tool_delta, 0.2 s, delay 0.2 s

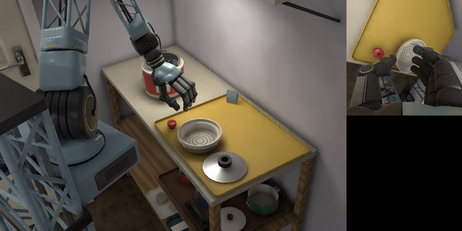R -36 820 1195, 43 88 -23, 77 -48 -41, 40, tips 0 -32 176, 30 30 178, 0 31 178, -30 30 178. Camera 949, -5 59 81, 100 8 0

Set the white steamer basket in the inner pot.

R495505509499498504501t500500500i500500500m500499500r500500500
